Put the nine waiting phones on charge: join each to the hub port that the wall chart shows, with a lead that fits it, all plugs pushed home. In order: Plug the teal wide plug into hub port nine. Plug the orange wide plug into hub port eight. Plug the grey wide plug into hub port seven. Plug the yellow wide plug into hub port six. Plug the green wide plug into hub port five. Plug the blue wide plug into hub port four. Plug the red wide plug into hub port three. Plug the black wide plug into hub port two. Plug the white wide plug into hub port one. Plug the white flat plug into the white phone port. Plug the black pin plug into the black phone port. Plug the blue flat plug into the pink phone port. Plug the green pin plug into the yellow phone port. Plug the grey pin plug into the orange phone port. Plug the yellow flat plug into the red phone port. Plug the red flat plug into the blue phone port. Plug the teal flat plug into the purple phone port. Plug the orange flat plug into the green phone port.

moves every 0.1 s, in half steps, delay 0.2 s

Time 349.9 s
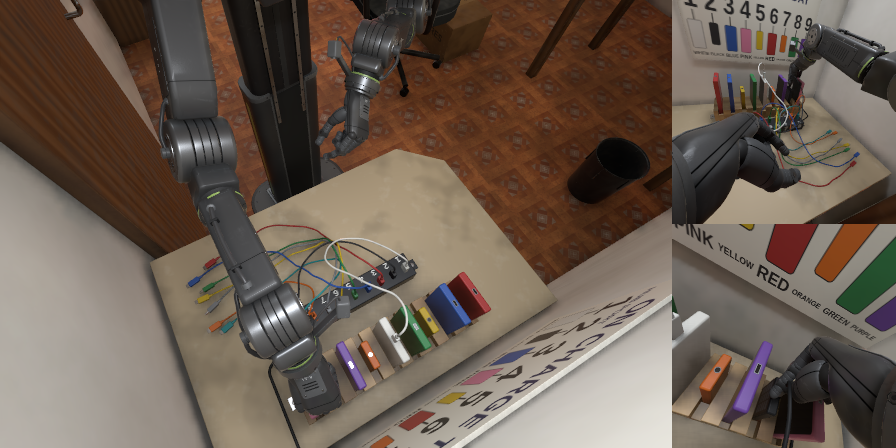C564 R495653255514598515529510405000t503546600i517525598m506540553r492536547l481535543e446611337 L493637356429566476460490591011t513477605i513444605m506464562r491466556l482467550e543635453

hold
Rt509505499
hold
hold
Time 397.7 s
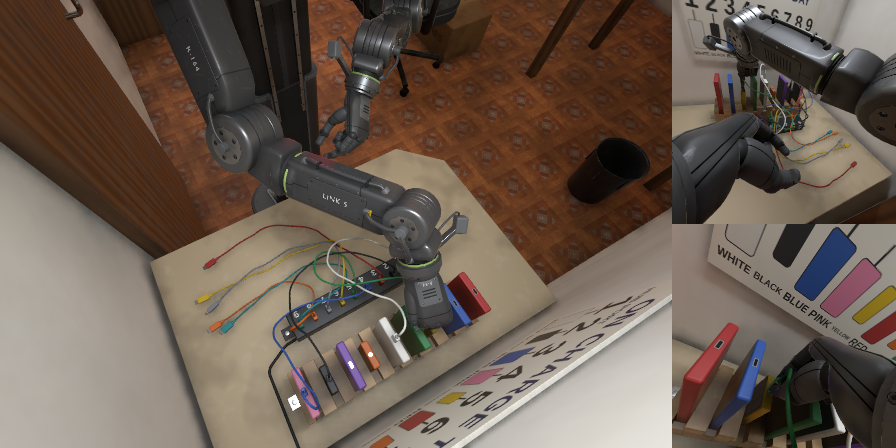C564 R537651280512599494522492403000t513533605i514550606m505538553r491536547l481536542e462614344 L493637356429566476460490591011t513477604i513444605m505464562r492466555l482467550e540635453

R496512501t504532483i506468482
R496514501i506467481
R496516501
R496516501
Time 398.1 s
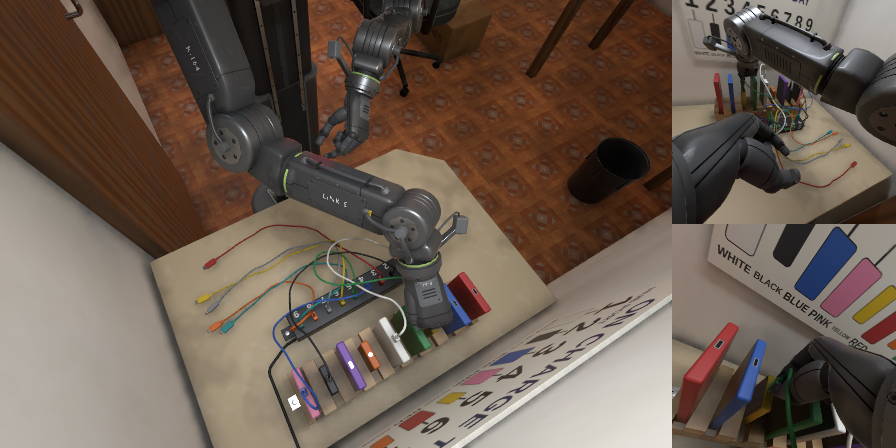C564 R537651279512599494522492403000t512534605i514550606m505538553r491536547l481536542e462614344 L493637356429566476460490591011t513477604i513444605m505464562r492466555l482467550e540635453

R496518501
R494518502 L500500500
R494520502
hold
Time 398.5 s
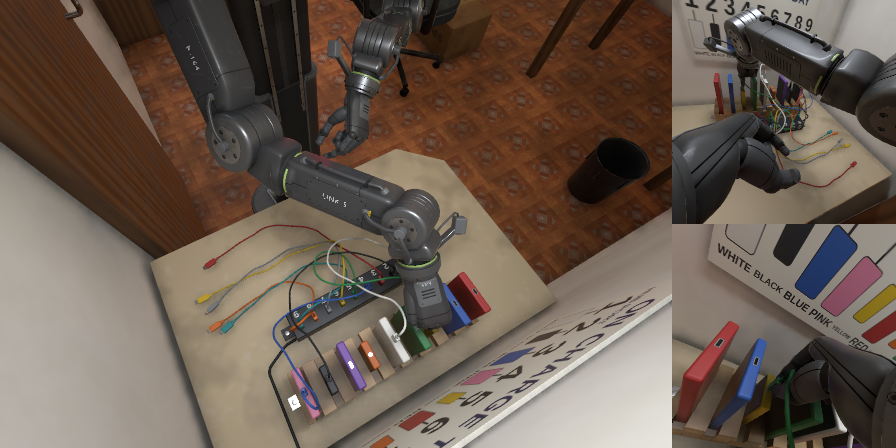C564 R537652279512599494522492403000t512534605i514549606m505538553r491536547l481536542e462614344 L493637356429566476460490591011t513477604i513444605m505464562r492466555l482467550e540635453

hold
R496520501
hold
R498522501
R498522501502502501500
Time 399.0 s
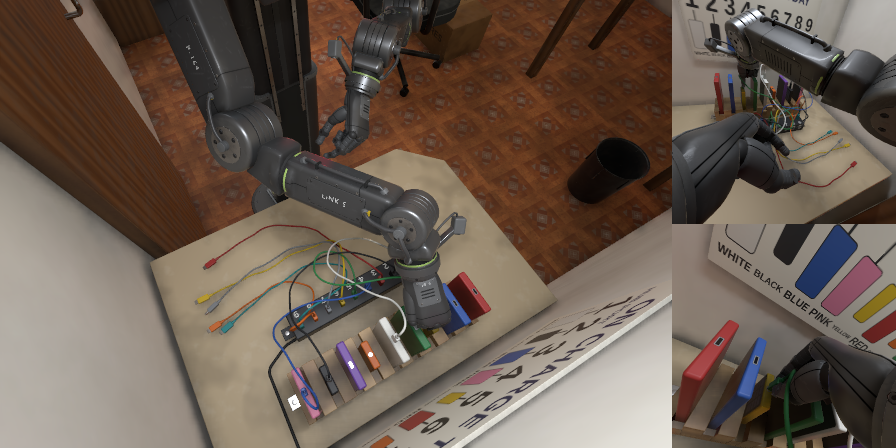C564 R537652279512599494522491403000t512534605i514549606m505538553r491536547l481536542e462614344 L494637356429566476460490591011t513477604i513444605m505464562r492466555l482467550e540635453

hold
hold
hold
hold
R497518503501500504500
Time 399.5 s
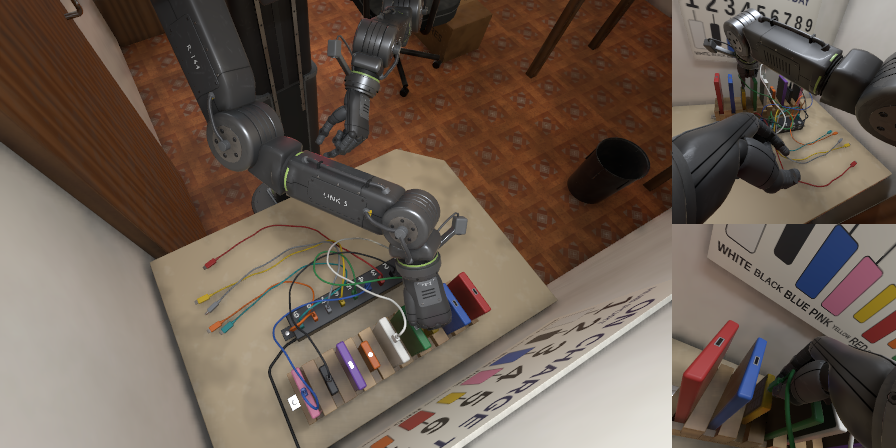C564 R537652279511599493522491403000t511534605i514549606m505538553r491536547l481536542e462614344 L493637356429566476460490591011t513477604i513444605m505464562r492466555l482467550e540635453

R499516502498500509500
R499516504496500514500
R501516504494500516500
R501514504494500516500
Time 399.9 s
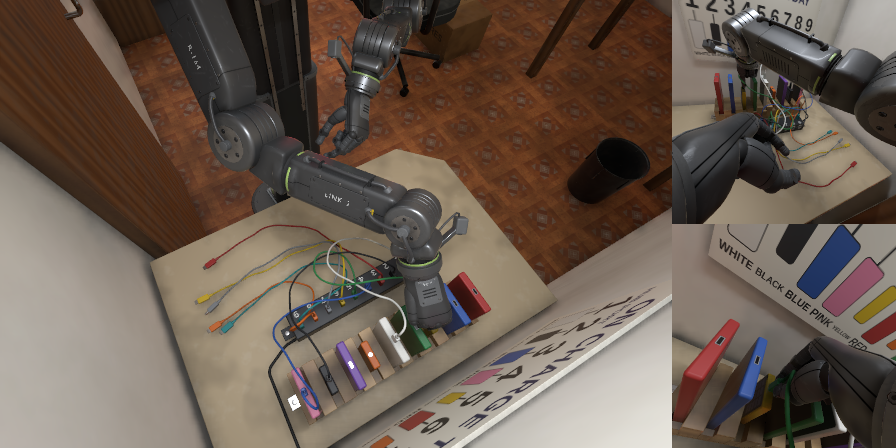C564 R537652279509599492522490403000t510534605i514549606m505538553r491536547l481536542e463614344 L494637356429566476460490591011t513477604i513444605m505464562r492466555l482467550e540635453

R499512502494500514500
R497510505
R497510503498500507500
hold
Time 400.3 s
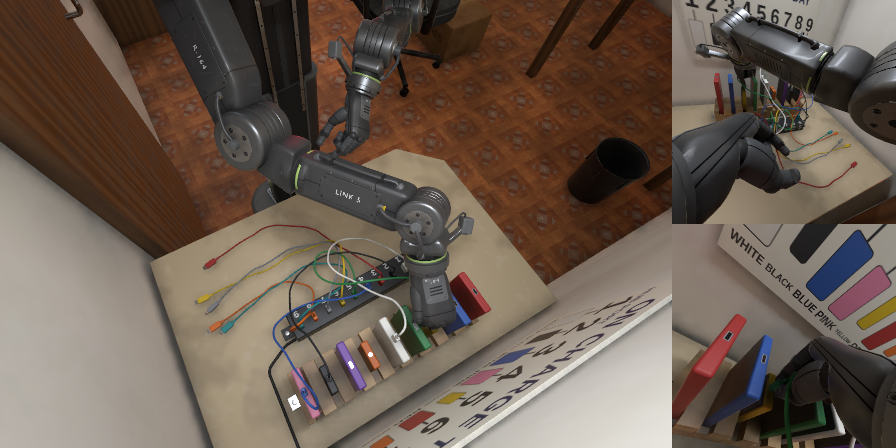C564 R538653279500599488523488403000t507535604i514549606m505538553r491536547l481536542e466613345 L494637356429566476460490591011t513477604i513444605m505464562r492466555l482467550e540636453

hold
hold
hold
R497504503t509528486i505470484
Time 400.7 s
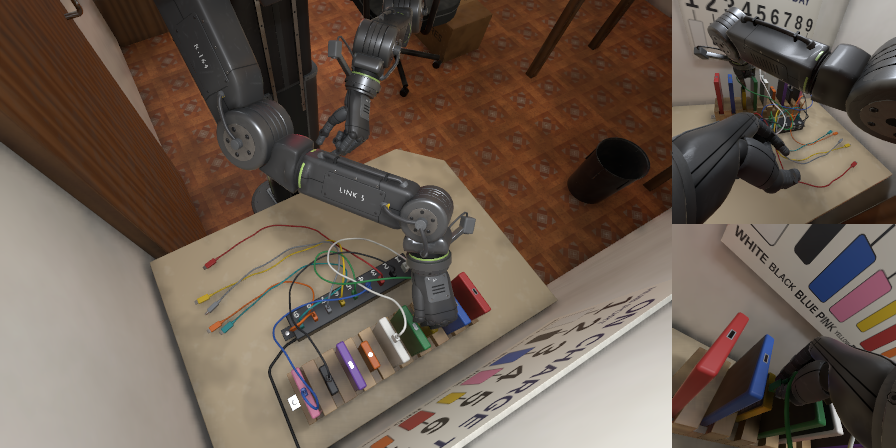C564 R538653279498599487523488404000t507535604i514549606m505538553r491536547l481536542e466613345 L494637356429566476460490591011t513477604i513444605m505464562r492466555l482467550e540635453

R499500502t509525488i504473486
Rt508518492i503480490m500500502r500500501l501499502
R500500500t506502498i500494497m500497504r500498505l501497503
R499500502t506491500i499505499m500499508r501497506l500499505
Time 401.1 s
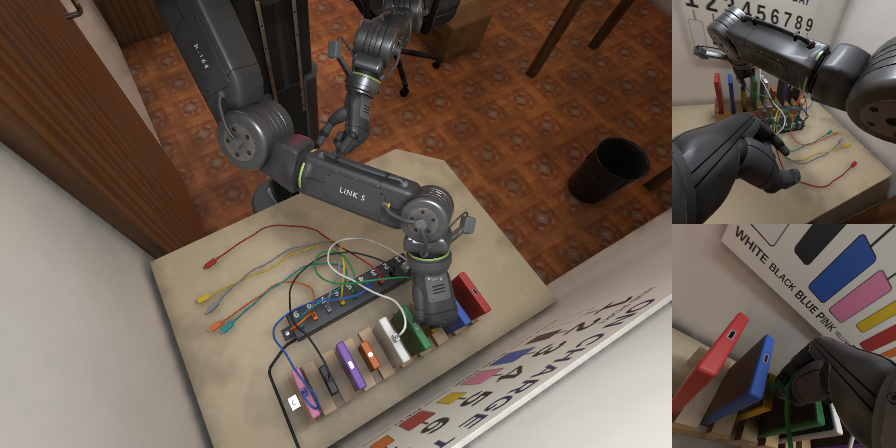C564 R538653279497599487523488403000t507535604i514549606m505538553r491536547l481536542e466613345 L494637356429566476460490591011t513477604i513444605m505464562r492466555l482467550e540636453

R499500502t506490500i499506500r500498506l500499506
Rt506491500i499507500
Rt503494500i499504500m500500502r500500502l501499502
Rt502496500i500501500r500500502
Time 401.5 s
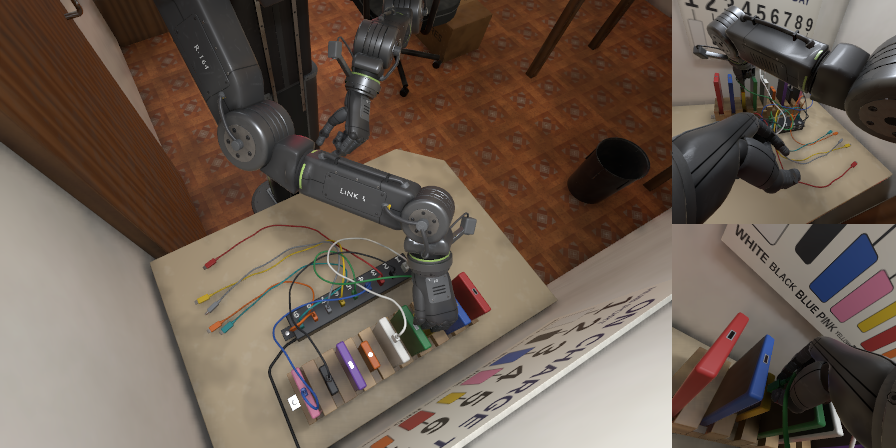C564 R538653279497599487523488403004t512528604i513552605m505536560r492534553l482533548e467613345 L494637356429566476460490591011t513477604i513444605m505464562r492466555l482467550e540636453

R499496502m500500501r500500501
R496492501t500499500
R491484498
R491472498t499501501
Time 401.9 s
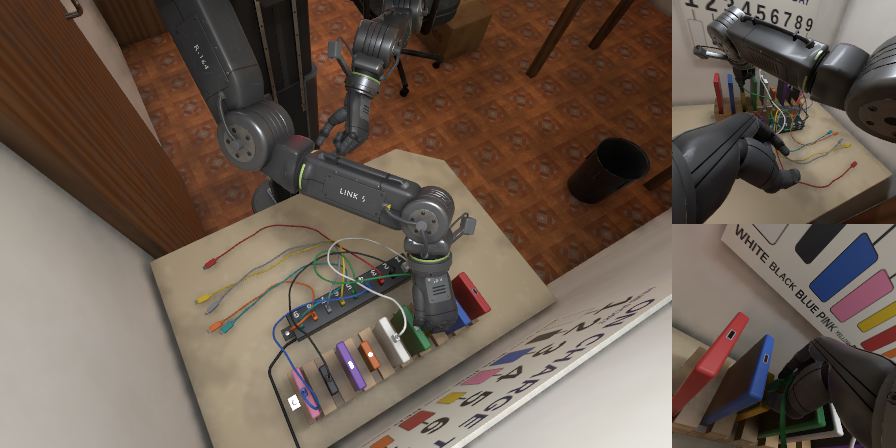C564 R538653279497599487523488403012t515522604i513555605m505536562r492533555l482533550e467612345 L494637356429566476460490591011t513477604i513444605m505464562r492466555l482467550e540636453

R491460498499500496500i500498500e488494487
R492444500490498486500t499500500i499500500e470504488
R490428501483496476500t499505499i500494499m500500499r500500499
R487418504476494467500t499503500i500499500m499500500r500501500
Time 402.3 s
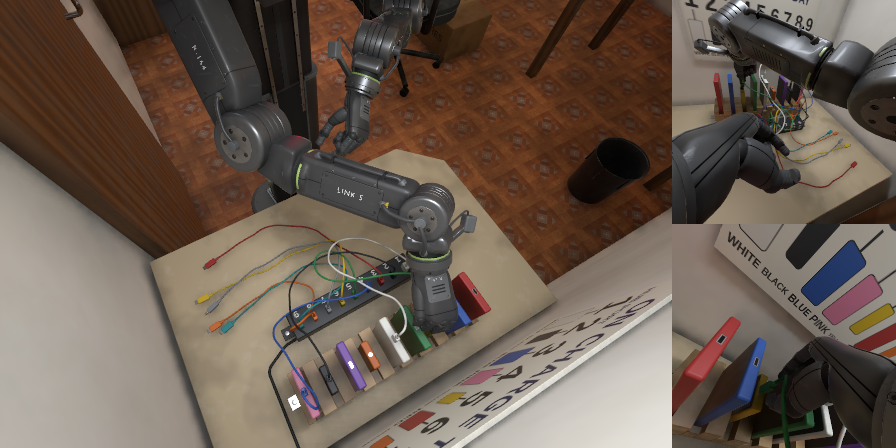C564 R537649279498599487523488403011t514522605i513555605m505537562r492533555l482533550e465612344 L494637356429566476460490591011t513477604i513444605m505464562r492466555l482467550e540635453

R482410503473494462500t500504499i501497499m500500499
R472406504469494463500t500508498i501494498m500500498r500500499l500501499
R462400504467496464500t499500500i500502500m500500501r500500501l500500501
R444396507466498468500t499498501m500500501l500500501
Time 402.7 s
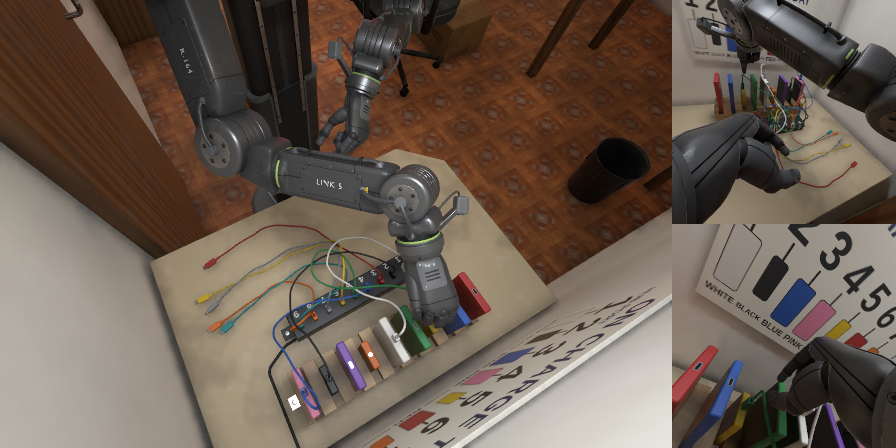C564 R535636278514596476523473406006t513525604i513552605m505537562r492534555l482533550e456615343 L494637356429566476460490591011t513477604i513444605m505464562r492466555l482467550e540636453

R428396510467502472500r500500501e416510505
R410402513472506481500
R396412515477510492500i499500501
R385428518482514503500
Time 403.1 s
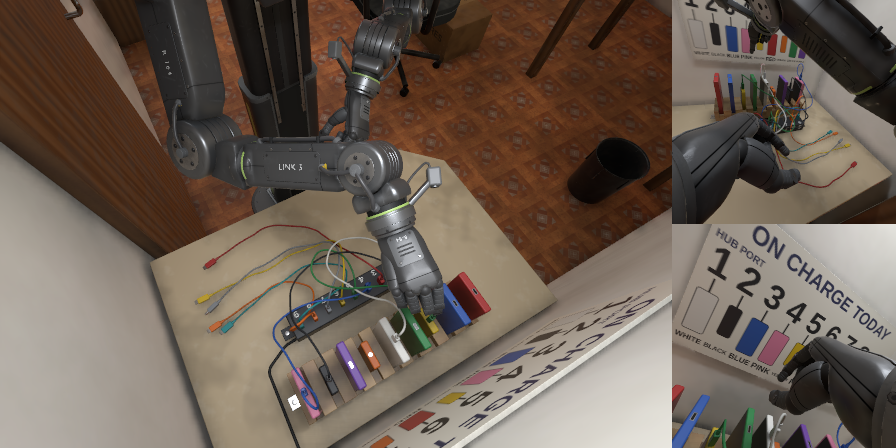C564 R528619279532585459517452414006t512526604i513553605m505537562r492534556l482533550e443619344 L494637356429566476460490591011t513477604i513444605m505464562r492466555l482467550e540636453

R378442517487516512500
R372456519491518521500
R370468520493520527500e424490511
R370482520496520530500e458526549
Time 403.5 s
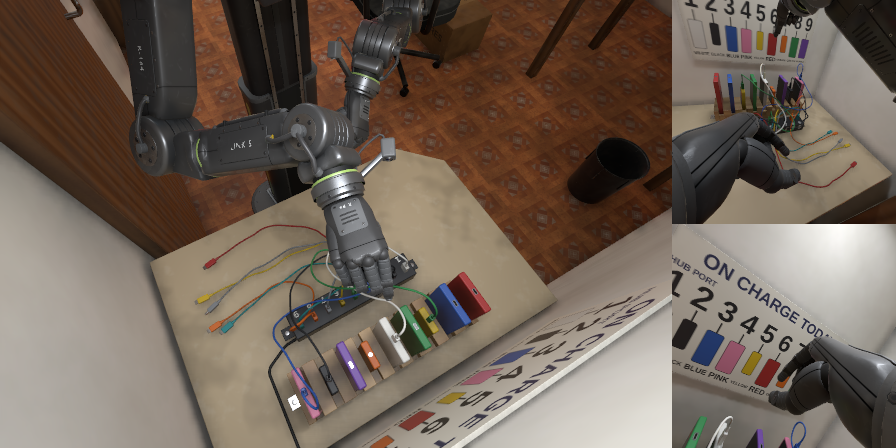C564 R509606281530579447511442419007t512525605i513553606m505537562r492534556l482533550e429618345 L493637356429566476460490591011t513477604i513444605m505464562r492466555l482467550e540635453

R369498520497518534500e488558584
R371520522499514540500e494566605
R373542523498512544500e483556609
R381562521498508546500e469540611
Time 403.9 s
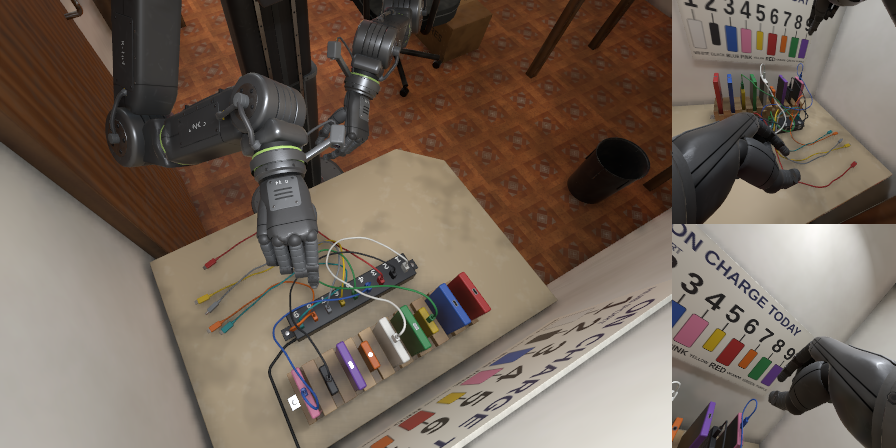C564 R487602284513581442512441420007t512525605i513553606m505537562r492534556l482533550e419620351 L493637356429566476460490591011t513477604i513444605m505464562r492466555l482467550e540635453

R389580521499502548500e444520603
R402596519501498548500e424500592
R414610518501494548500e414484578
R428618518502490545500
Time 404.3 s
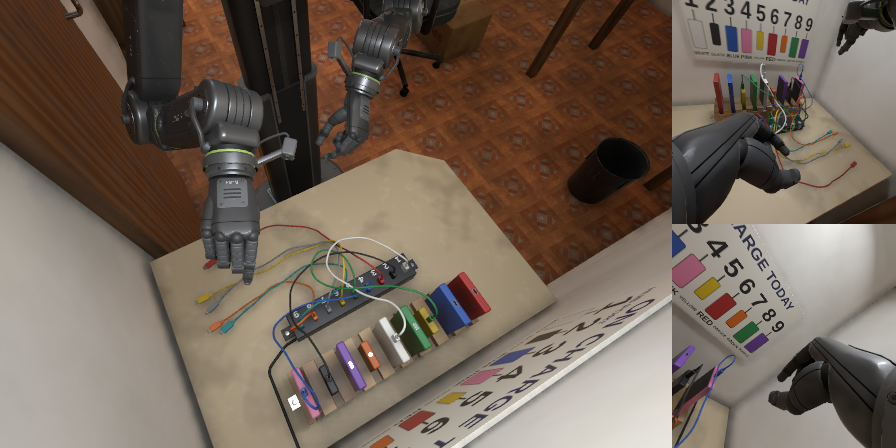C564 R467610287490581442523445420007t512525605i513553606m505537562r492534556l482533550e414628370 L493637356429566476460490591011t513477604i513444605m505464562r492466555l482467550e540636453

R438624517504486543500
R447628517506484542500
R452630515506484542500
R454630515506484542500e470482527
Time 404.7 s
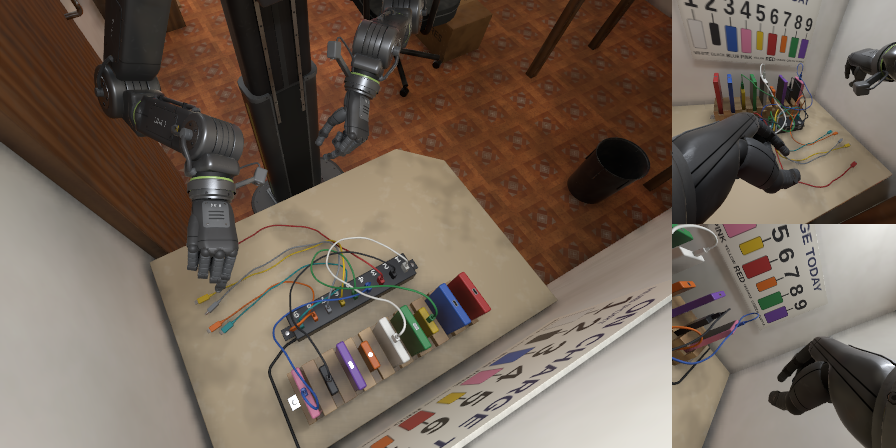C564 R453630290472576442541454421007t512525605i513553606m505537562r492534556l482533550e401625382 L493637356429566476460490591011t513477604i513444605m505464562r492466555l482467550e540636453

R456630514505484540500e478486519
R459630516507482540500
R461628515509482541500
R464618514511484539500
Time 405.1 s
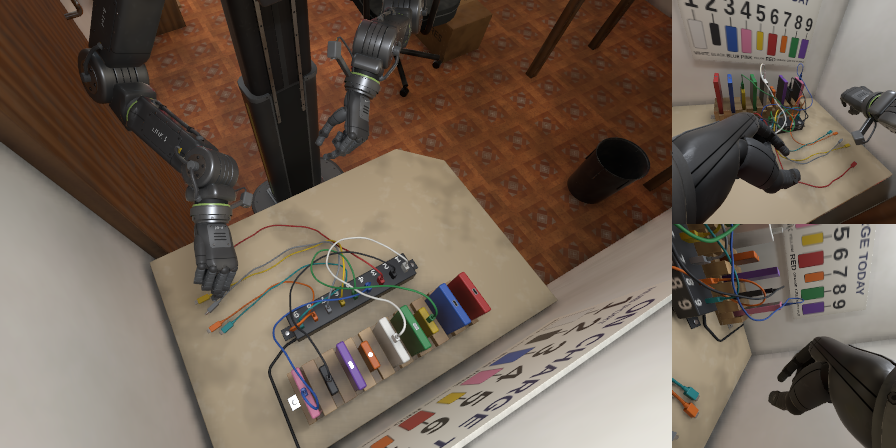C564 R444652292460570441558469424007t512525605i513553606m505537562r492534556l482533550e395622388 L493637356429566476460490591011t513477604i513444605m505464562r492466555l482467550e540636453

R470604512512486536500
R480584510512488530500
R487566506511492526500
R495540504509496516500
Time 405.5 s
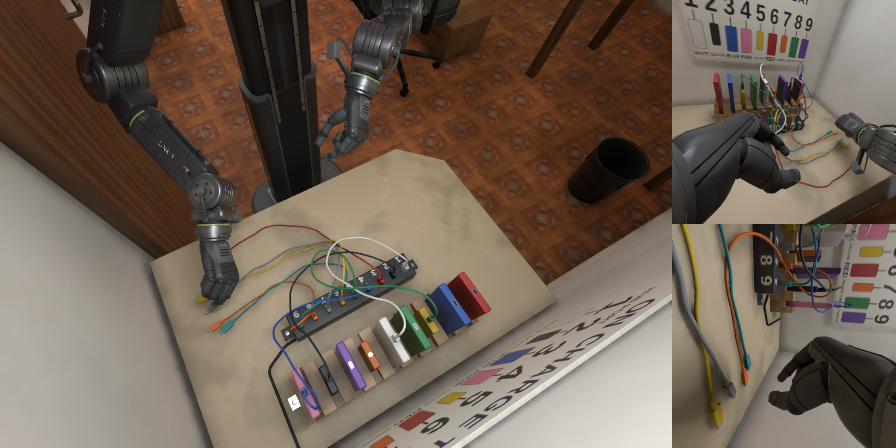C564 R438672294450563440570488429007t512525605i513553606m505537562r492534556l482533550e395622389 L493637356429566476460490591011t513477604i513444605m505464562r492466555l482467550e540636453

hold
hold
hold
hold
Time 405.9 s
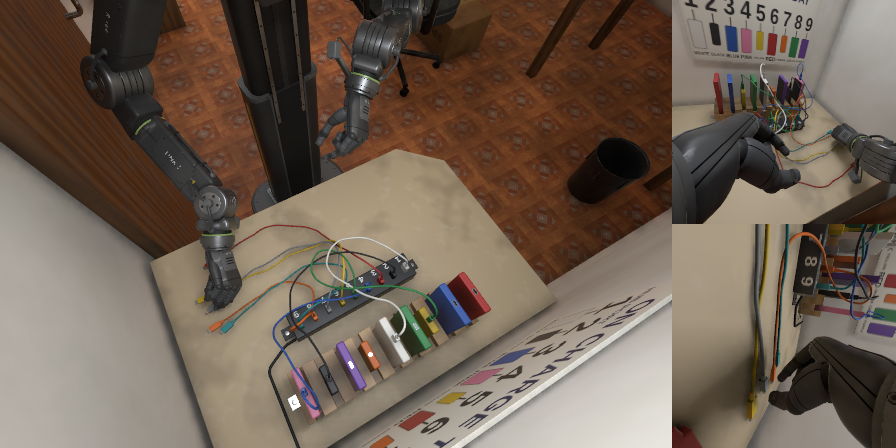C564 R436681294445560441573500432007t512525605i513553606m505537562r492534556l482533550e397623386 L493637356429566476460490591011t513477604i513444605m505464562r492466555l482467550e540636453

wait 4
R501510504
R504522505
R504528505
R503524503
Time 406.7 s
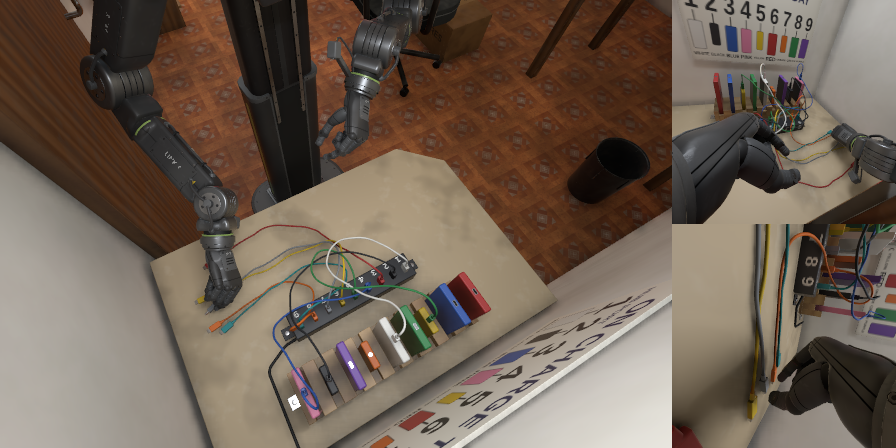C564 R436681294445560442573500432007t512525605i513553606m505537562r492534556l482533550e397623386 L493637356429566476460490591011t513477604i513444605m505464562r492466555l482467550e540636453

R501514504
Rt502500500
hold
Rt501503500i501496500
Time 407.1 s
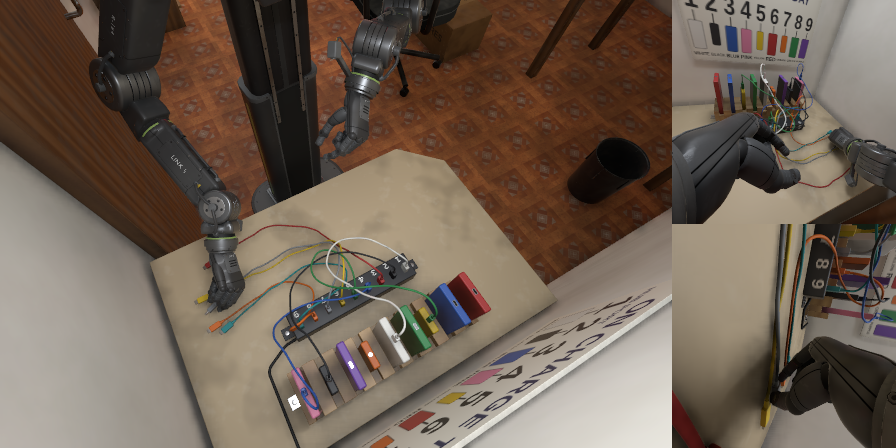C564 R436686294445560442573500432006t512526604i513553606m505537562r492534556l482533550e400625387 L493637356429566476460490591011t513477604i513444605m505464562r492466555l482467550e540636453

R501502502t501505500i501493500
hold
Rt500505500i501491499
Rt500505500i501491498
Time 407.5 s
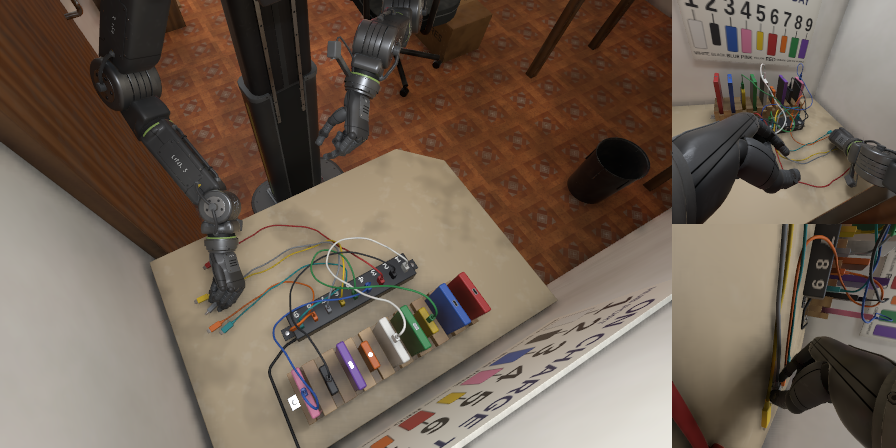C564 R436686295445560441573500432004t512528605i513552606m505537562r492534556l482533550e400625387 L493637356429566476460490591011t513477604i513444605m505464562r492466555l482467550e540636453

Rt500501499i501493498
Rt501505498i502489497m500500499r500500498l500500499
R499502502502500499500t501506497i502489496m500500497l501500498
Rt501506498i502488496r500500497
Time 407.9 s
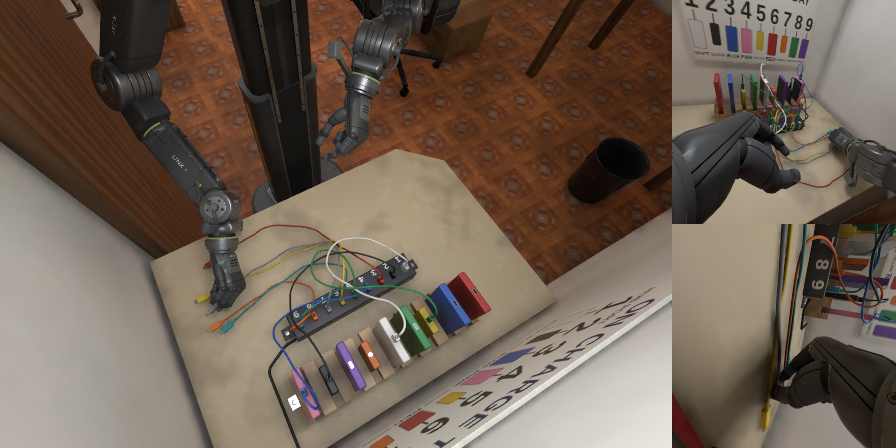C564 R436686294445560441573500432000t512531605i513550607m505537562r492534556l482533550e400625387 L493637356429566476460490591011t513477604i513444605m505464562r492466555l482467550e540636453

R497506503m500500497l501500498
R497510503i502489497m500500497r500500498l500500498
R497514503r500500498l500500498
R497518503m500500498r500500498
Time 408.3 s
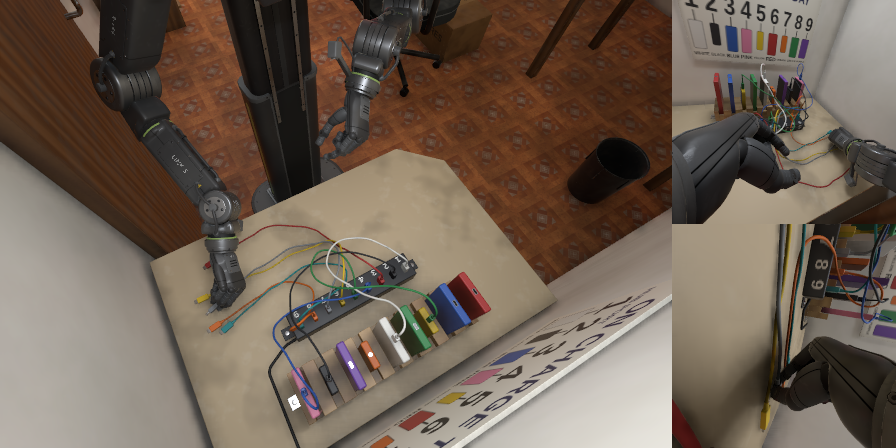C564 R437686294446560441573500432000t513531604i513549606m505537559r492534553l483533548e400625387 L493637356429566476460490591011t513477604i513444605m505464562r492466555l482467550e540636453

hold
hold
Rm500500499r500501499l500501499
hold
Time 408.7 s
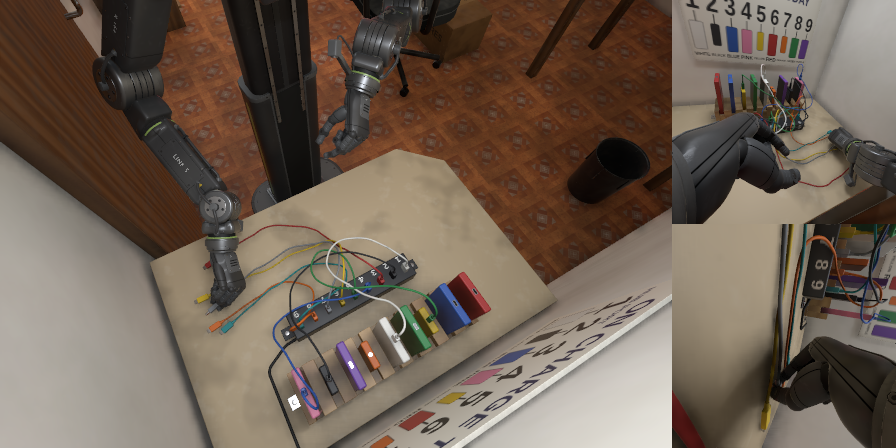C564 R437686294446559441573499432000t513531604i513549607m505537557r492534551l482533546e401625387 L494637356429566476460490591011t513477604i513444605m505464562r492466555l482467550e540635453

hold
Rt501510497i503485495r500501499l500501499
Rt501513496i503482493m500501499r500501498
R497512503m500501498l500501498
R497506503r500501498
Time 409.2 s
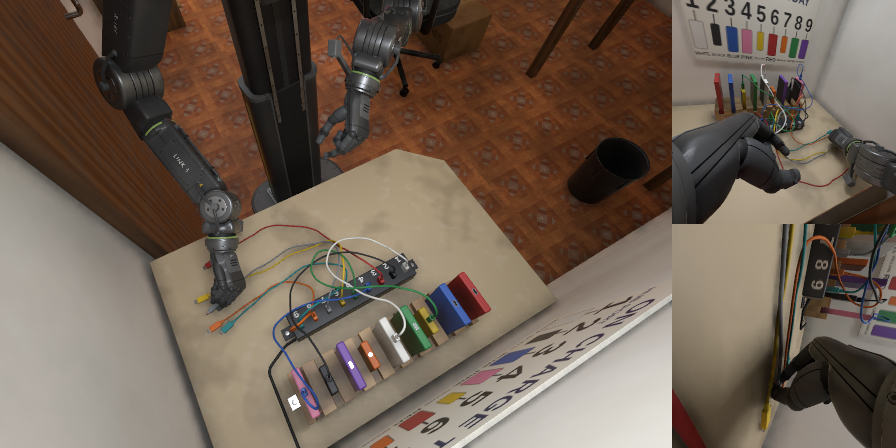C564 R437686294446559440573498432000t512531604i513549607m505537556r492535550l482534545e401625387 L494637356429566476460490591011t513477604i513444605m505464562r492466555l482467550e540636453

R497500503m500500498
R499492502
R499478502
R499466502
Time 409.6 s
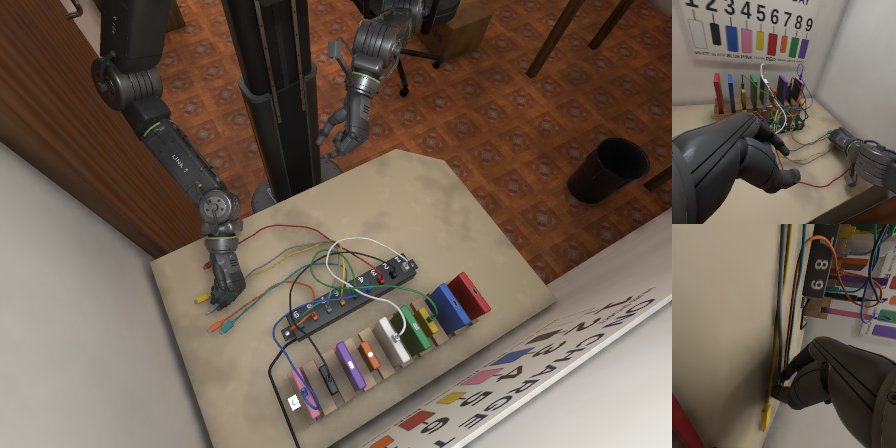C564 R436686294446560441573499432000t512532604i513549607m505538553r492536548l482535543e400625387 L493637356429566476460490591011t513477604i513444605m505464562r492466555l482467550e540636453

R499470502t501509497i502487496
Rt501506498i501491497
R501494502m500500501r499500501
Rt502507498m500500502l500499501
